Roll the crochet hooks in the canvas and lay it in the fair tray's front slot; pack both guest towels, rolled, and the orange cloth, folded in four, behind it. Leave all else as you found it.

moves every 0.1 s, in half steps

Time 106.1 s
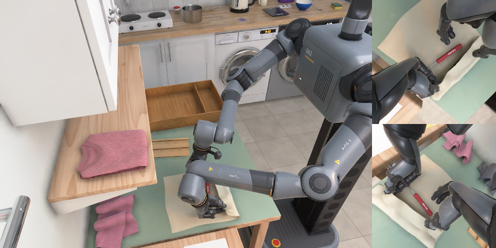C539 R509702413543590508415544472055t516511624i527582625m506583625r487541567e550644498 L521708385583553516555417490000t517462623i524449625m506451625r486458556e582648365

R517502488503506508500t500498500i500502500m500502500
R517504488503506508500t500493500i501506500m500507500
R515506488503506508500t500498500i500502500m500502500
R513508491503506508500t500493500i501507500m500507500
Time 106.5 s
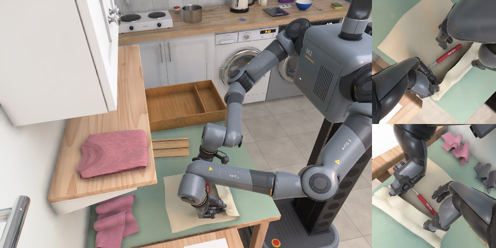C539 R513703410538592508411539477065t516506624i527587625m506588625r487541567e551646497 L521708385583553516555417490000t517462623i524449625m506451625r486458556e582648365

R509512493503504506500t501493500i501507500m500507500
R506514495
R502516498
R502516500t500499500i500501500
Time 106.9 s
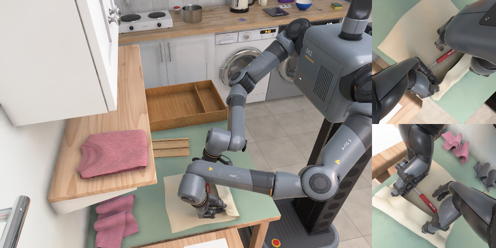C539 R514706409536593508410537479079t517499624i528594625m506595625r487541567e552647496 L521708385583553515555417490000t517462623i524449625m506451625r486458556e582648365

R500514500
R500510500
R500506500
hold
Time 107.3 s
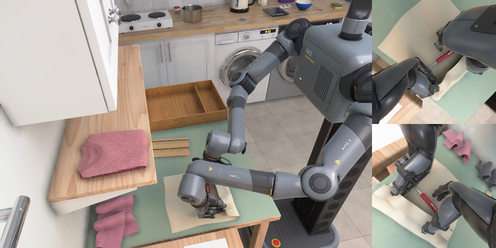C539 R514709409536593508410537479079t517499624i528595625m506595625r487541567e553647495 L521708385583553515555417490000t517462623i524449625m506451625r486458556e582648365

R500502502
hold
hold
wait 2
R502500500
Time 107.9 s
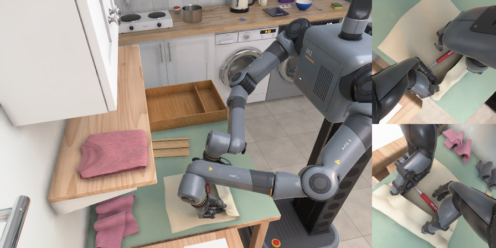C539 R514709409536593508410537479079t517499624i528595625m506595625r487541567e553648495 L521708385583553516555417490000t517462623i524449625m506451625r486458556e582648365

R506500501
R508498501
R508498501
R508500501
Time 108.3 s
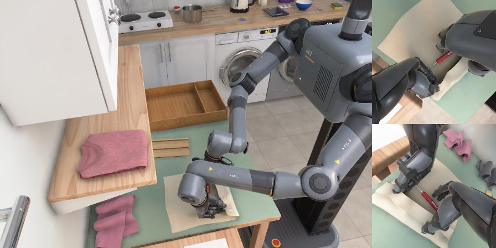C539 R516709409536593508410537479079t517499624i528595625m506595625r487541567e553648496 L521708385583553516555417490000t517462623i524449625m506451625r486458556e582648365

R510500503
R510500503
R510500501
R512500501500502500500
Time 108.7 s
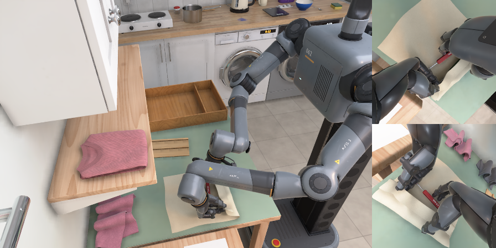C539 R518709410536593508409537479079t517499624i528595625m506595625r487541567e554649497 L521708385583553516555417490000t517462623i524449625m506451625r486458556e582648365

R512500503
R512500503
R510500503
R510500503
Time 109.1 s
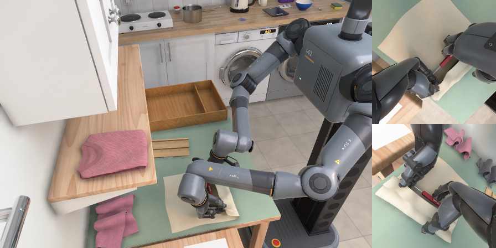C539 R520709410536593508409537480079t517499624i528595625m506595625r487541567e554650498 L521708385583553516555417490000t517462623i524449625m506451625r486458556e582648365

R510498501
R510498501
R512500503
R512502503
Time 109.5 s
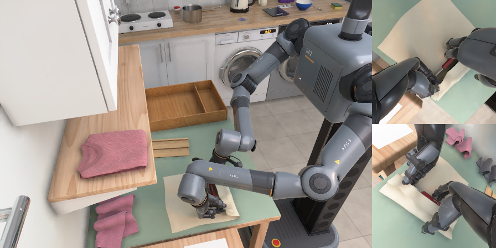C539 R523709411536593508409537480079t517499624i528595625m506595625r487541567e555651499 L521708385583553516555417490000t517462623i524449625m506451625r486458556e582648365

R510500503e497498506
R508500503
R506500501
R506500499
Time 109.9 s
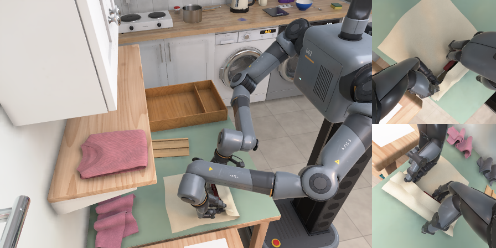C539 R524709411536593508409537480079t517499624i528595625m506595625r487541567e555651501 L521708385583553516555417490000t517462623i524449625m506451625r486458556e582648365

R506500499
hold
hold
hold
R496498504500500498500
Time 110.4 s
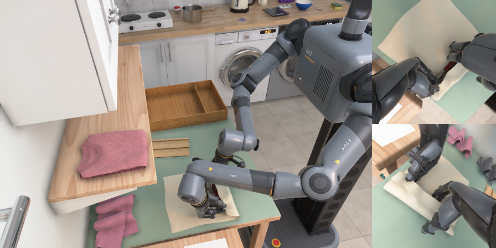C539 R525709411536593508409537480079t517499624i528595625m506595625r487541567e555651501 L521708385583553516555417490000t517462623i524449625m506451625r486458556e582648365

R493496507
R489496509502500496500
R487496513502500496500
R484496518502498496500
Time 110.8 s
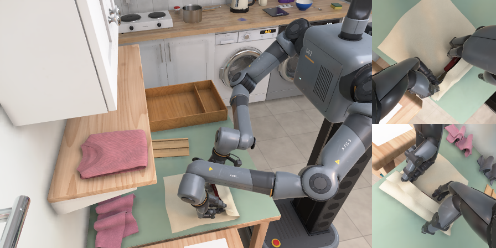C539 R523708413539592509410540480079t517499624i528595625m506595625r487541567e554651501 L521708385583553516555417490000t517462623i524449625m506451625r486458556e582648365

R484496522501498494500t500501500i500498500m500499500
R487496526501498494500t500505501m500498500
R489498527501498494500t500501500
R489500529501498494500t500503500i500498500m500498500
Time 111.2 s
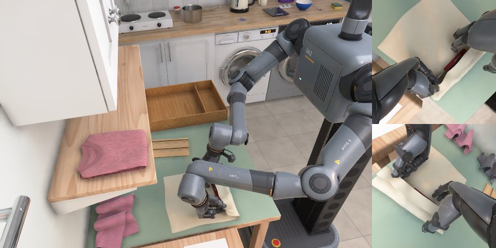C539 R520707419542590510413544479075t517501624i528593625m506593625r487541567e553650505 L521708385583553516555417490000t517462623i524449625m506451625r486458556e582648365

R491500529501498494500t500510500i500495500m500495499r500500497
R491500529501498494500t500501500i500498500m500498500r500499500
R491500527501498494500t500504500i500496500m500496500r500500499
R491500525502498496500t500497499i500501500m500501500r500500502
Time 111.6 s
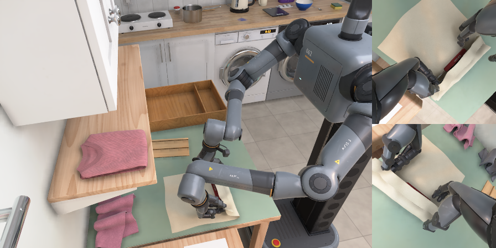C539 R518707425547588512415548478067t517506624i527589625m506590625r487540566e553650509 L521708385583553516555417490000t517462623i524449625m506451625r486458556e582648365

R492500519502498496500i500501500m500501500r500500501
R495500515
R497500510500500498500
R499500506t500499500
